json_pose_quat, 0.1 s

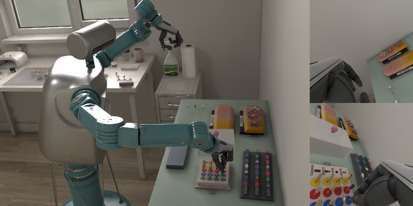R 603 -490 69, 4 3 -100, 88 46 5, 0, tips 15 40 124, 17 51 125, 7 44 67. L 515 83 336, 0 0 -100, -100 0 0, 7, tips 18 -31 106, 18 -63 108, 7 -43 74. Base. Camera 338 -1524 879, 4 89 -45, 99 -9 -9
{"right": {"position": [0.603, -0.490, 0.069], "rotation": [0.011, 0.517, 0.855, 0.024], "gripper": 0.000, "thumb": [0.015, 0.040, 0.124], "index": [0.017, 0.051, 0.125], "middle": [0.007, 0.044, 0.067]}, "left": {"position": [0.515, 0.083, 0.336], "rotation": [0.000, -0.706, 0.709, -0.001], "gripper": 0.007, "thumb": [0.018, -0.031, 0.106], "index": [0.018, -0.063, 0.108], "middle": [0.007, -0.043, 0.074]}, "base": [0.000, 0.000, 0.000]}

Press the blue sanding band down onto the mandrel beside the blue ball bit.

{"right": {"position": [0.603, -0.490, 0.062], "rotation": [0.010, 0.517, 0.855, 0.024], "thumb": [0.016, 0.045, 0.123], "index": [0.018, 0.046, 0.124]}, "left": {"thumb": [0.017, -0.030, 0.106], "middle": [0.007, -0.043, 0.073]}}
